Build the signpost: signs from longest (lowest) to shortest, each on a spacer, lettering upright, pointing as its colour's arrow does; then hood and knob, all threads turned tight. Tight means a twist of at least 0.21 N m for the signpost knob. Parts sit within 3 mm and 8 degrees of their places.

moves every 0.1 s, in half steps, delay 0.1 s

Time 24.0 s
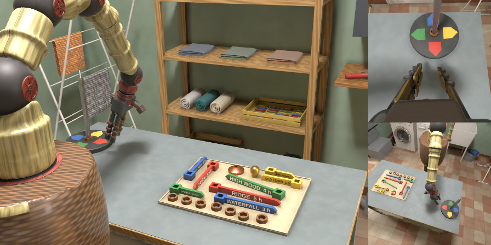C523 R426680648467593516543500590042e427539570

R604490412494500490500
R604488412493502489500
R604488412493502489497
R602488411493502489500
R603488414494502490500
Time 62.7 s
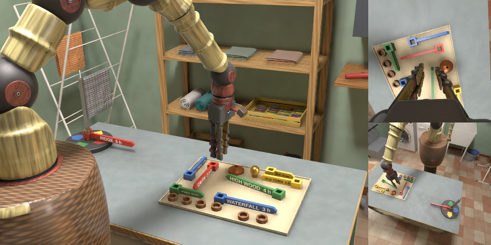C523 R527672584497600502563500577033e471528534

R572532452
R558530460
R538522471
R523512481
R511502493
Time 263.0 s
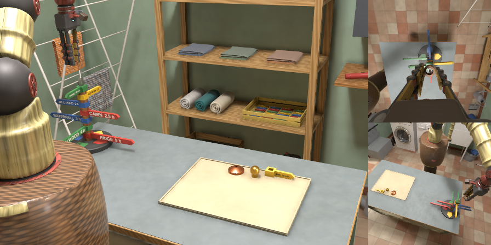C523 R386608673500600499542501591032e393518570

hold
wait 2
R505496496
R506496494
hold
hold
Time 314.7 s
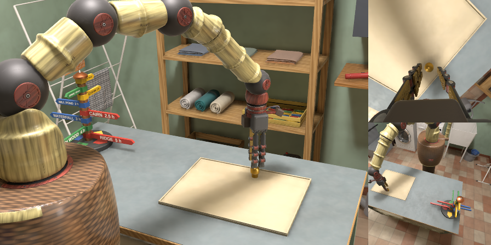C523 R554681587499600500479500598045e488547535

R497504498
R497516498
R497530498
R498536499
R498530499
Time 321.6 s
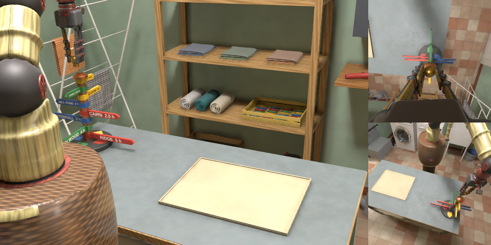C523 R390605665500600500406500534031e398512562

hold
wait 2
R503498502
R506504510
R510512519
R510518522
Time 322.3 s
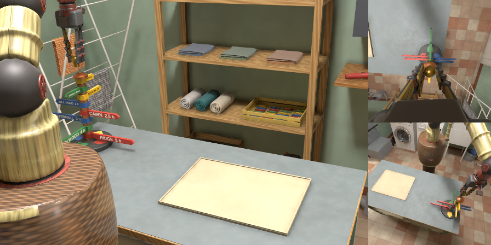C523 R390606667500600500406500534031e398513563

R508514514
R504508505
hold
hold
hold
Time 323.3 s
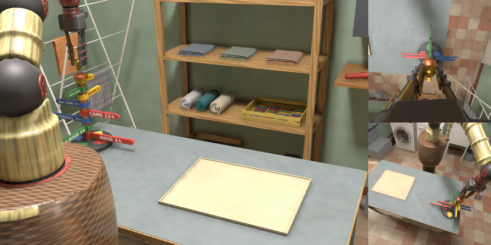C523 R391610671500600500406500534031e399518567

R502504497
R502506497
R502508497
R502494497
hold
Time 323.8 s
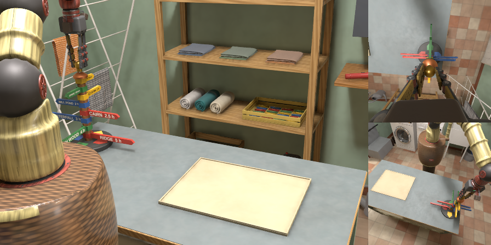C523 R391612670500600500406500534031e399519567

hold
hold
hold
hold
hold
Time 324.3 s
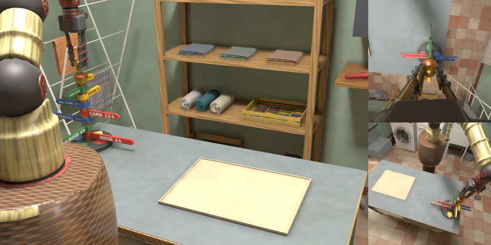C523 R391611671500600500406500534031e399519567

R504500498
hold
R502502497
hold
hold
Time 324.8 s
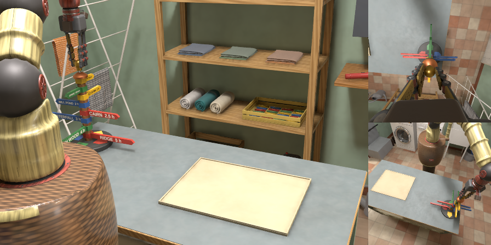C523 R391611671500600500406500534031e399519567

hold
R502494497
R502496497
R502498497
R502500497501500503500
R502502497
R500502496499500502500
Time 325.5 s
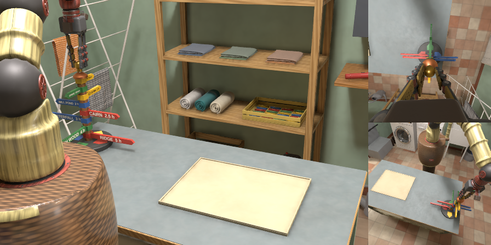C523 R392612670500600500406500534031e399519567

R500504496
hold
R501502494
R501502494500500500500
hold
R500502496
hold
R503500495
hold
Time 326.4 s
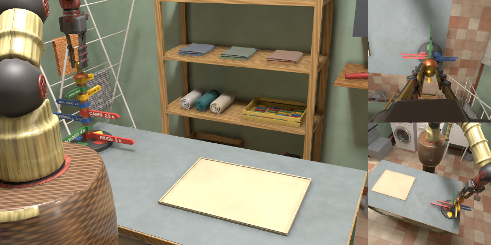C523 R392612670500600499406500534031e399520568

hold
hold
R502502492
hold
R500500493
hold
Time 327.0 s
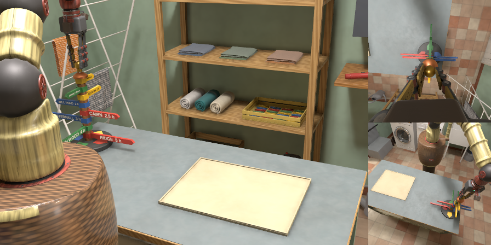C523 R392612670500600500406500534031e399519567

R500502493
R499502495
R498502496
hold
R499500497
R501502498
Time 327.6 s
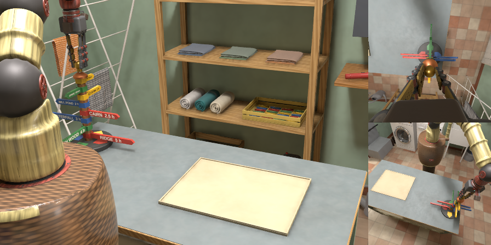C523 R392612670500600500406500534031e399520567

R500502500
R503500499
hold
R505500499
hold
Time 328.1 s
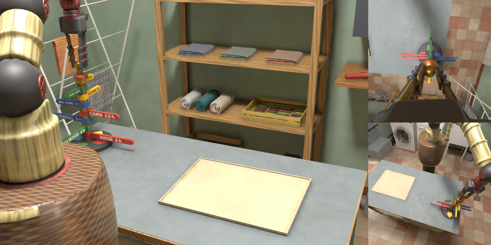C523 R392612671500600499406501534031e399521568

R506500497
hold
R507500495
R507500492
hold
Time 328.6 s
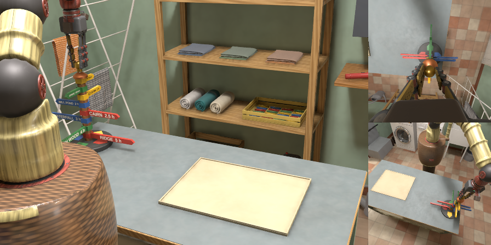C523 R392612670500600499406500534031e399520568

R506500490
hold
R504500489
R503494495500500500500
hold
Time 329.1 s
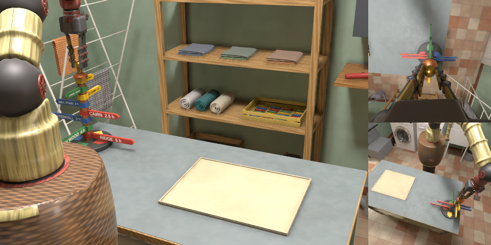C523 R392612670500600500406500534031e399519567

hold
hold
hold
R503494495500544500500
R503494495500586500500
R503494495501608498500
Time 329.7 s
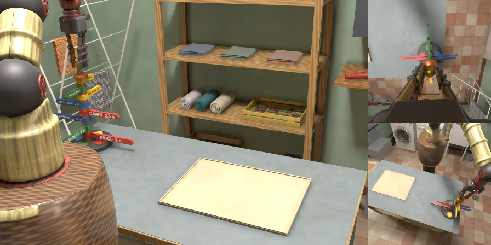C523 R392612670500600500414500552031e399519567

R503494495501610498500
R503494495500610500500
R503494495500610500500
R503494495500610500500
R503494495500610500500
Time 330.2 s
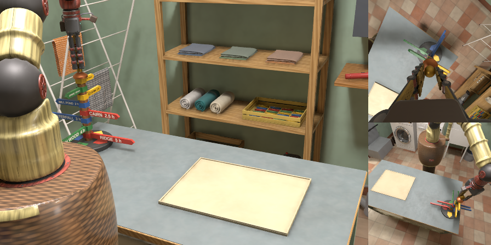C523 R391612671500600500494500600031e399519567

R503494495500610500500
R503494495500610500500
R503494495500610500500
R503494495500610500500
R503494495500610500500
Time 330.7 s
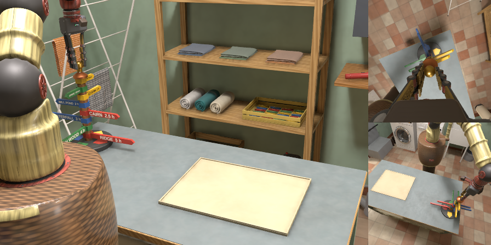C523 R392612671500600500579500561031e399519567

R503494495500610500500
R501496494500610500500
R501496494500610500500
R501496494500610500500
R501496494500608500500
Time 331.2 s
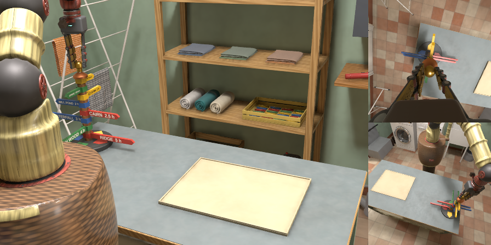C523 R392612671500600500595500469031e399519567

R501496494500608500500
R501496494500610500500
R501496494500610500500
R501496494500610500500
R501496494500610500500
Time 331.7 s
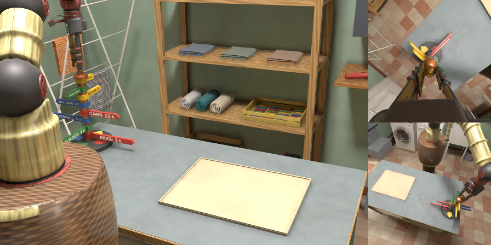C523 R392612671500600501529501404031e399519567

R501496494500610500500
R501496494500610500500
R501496494500610500500
R501496494500610500500
R501496494500602500500
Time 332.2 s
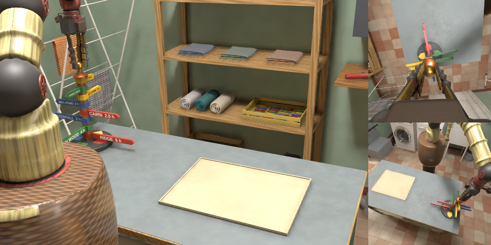C523 R392612670500600501437500423031e399518567

R501496494500566500500
hold
R501496494500504500500
hold
R501496494500500500511
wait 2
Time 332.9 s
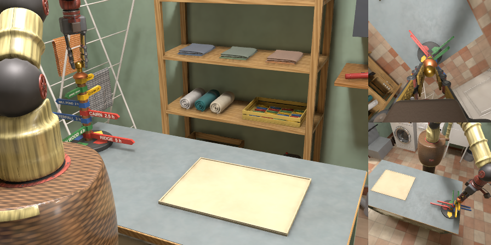C523 R392612670500600501412500453031e399518566

hold
hold
hold
R503498499500492500500
R503498499500454500500
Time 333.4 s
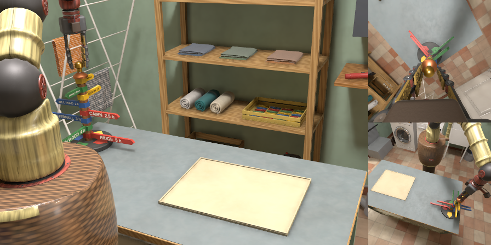C523 R392612670500600500412500453042e399518566

R504496498499410502500
R502494497499386502500
R503494495500382500500
R500496496500382500500
R500496496500382500500
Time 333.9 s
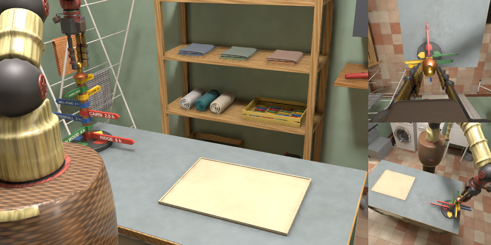C523 R392612670500600500466500406042e399519567

R502496497500382500500
R502496497500382500500
R502496497500382500500
R502496497499382502500
R502496497499384502500
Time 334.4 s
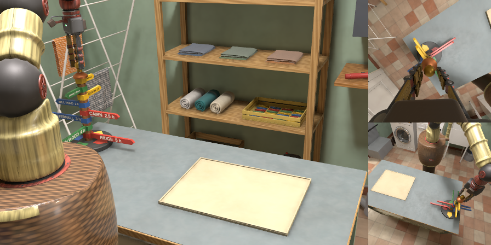C523 R392612670500600500564500423042e399519567

R502496497500384500500
R503496495500382500500
R503496495500382500500
R502496497500382500500
R502496497500382500500
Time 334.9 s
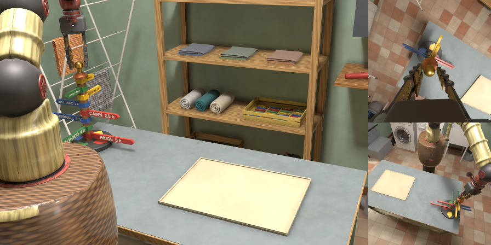C523 R392612670500600500599500516042e399519567

R502496497500382500500
R502498497500382500500
R502496497499382502500
R500496496499382502500
R502496497502382501500
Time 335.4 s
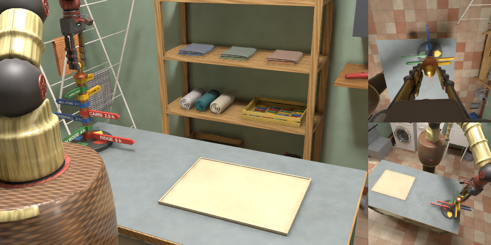C523 R392612670500600500535500594042e399519567

R503498495502382501500
R503496495500382500500
R502494497500382500500
R500496496500382500500
R500496496500390500500
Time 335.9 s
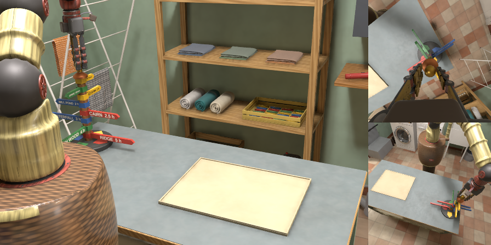C523 R392612670500600500437500577042e399519567

R502496497500430500500
R502496497502472501500
hold
R503496495500500500484
hold
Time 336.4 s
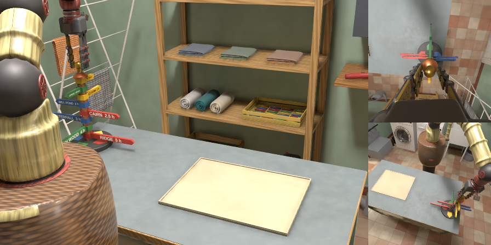C523 R392612670500600500406500535042e399519567

hold
hold
hold
hold
hold
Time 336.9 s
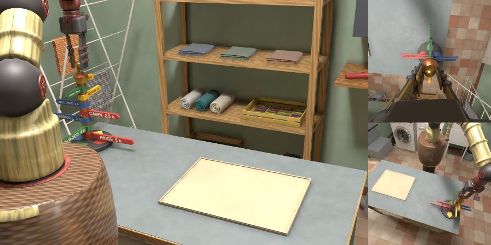C523 R392612670500600500406500535031e399519567

hold
hold
hold
R503496495500546500500
R502496497500592500500
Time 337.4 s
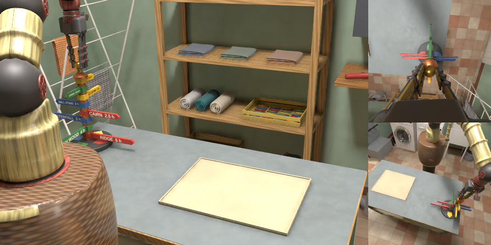C523 R392612670500600500407500537031e399519567

R503496495500616500500
R503496495500618500500
R503496495500618500500
R503496495500618500500
R503496495500620500500
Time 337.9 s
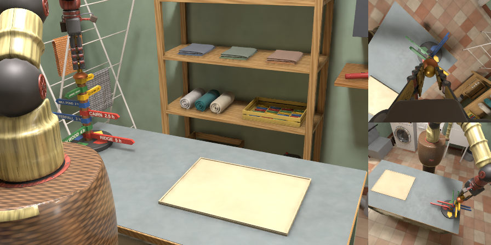C523 R391612671500600500482500598031e399519567

R503496495500620500500
R503496495500618500500
R503496495501618498500
R503496495501618498500
R504496493500618500500
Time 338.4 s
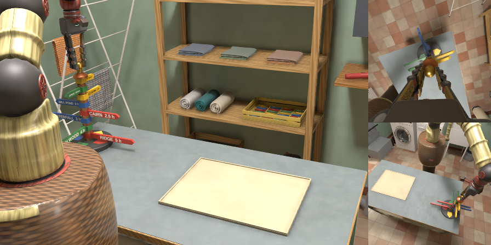C523 R392612671500600500577500564031e399519567

R502496492500618500500
R501496494500618500500
R501496494500618500500
R501496494500618500500
R501496494500618500500
